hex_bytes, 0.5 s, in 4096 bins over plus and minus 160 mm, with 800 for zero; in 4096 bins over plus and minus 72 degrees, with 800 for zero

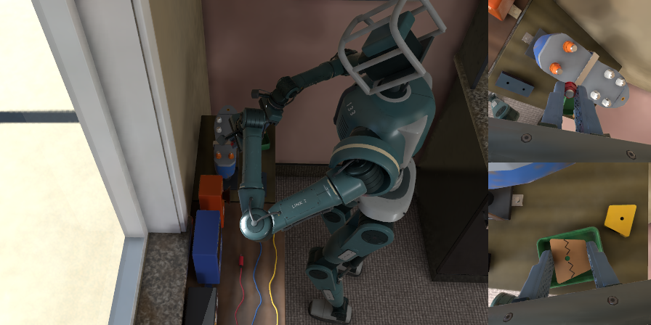R 36 1448 1243, -49 86 -11, -22 0 98, 43. L -39 1288 1041, -27 91 33, -31 -40 86, 14. Base. Camera 1529, -1 80 60, 100 1 0

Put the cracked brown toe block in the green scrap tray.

7B47F788380B80D7F3B43800800800800800800FF5800800800
